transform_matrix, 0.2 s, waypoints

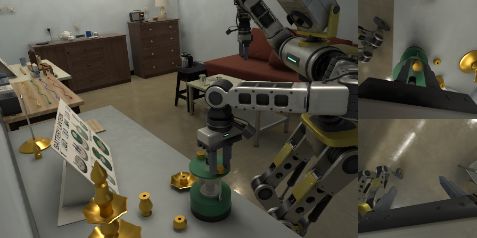R 160 -553 276, 0 0 -100, 0 -100 0, 110. L 436 376 179, 0 0 -100, 86 51 0, 35. Base. Camera 536 1021 614, 0 -91 -41, -100 2 -6
right matrix: 1.000 0.000 0.002 0.160 0.000 -1.000 -0.001 -0.553 0.002 0.001 -1.000 0.276; gripper: 0.110
left matrix: -0.514 0.858 0.002 0.436 0.858 0.514 -0.003 0.376 -0.004 0.000 -1.000 0.179; gripper: 0.035
base: 0.000 0.000 0.000

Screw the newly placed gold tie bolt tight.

right matrix: 1.000 0.000 0.002 0.159 0.000 -1.000 -0.001 -0.553 0.002 0.001 -1.000 0.276
left matrix: -0.518 0.855 0.001 0.436 0.855 0.518 -0.004 0.376 -0.004 -0.001 -1.000 0.179
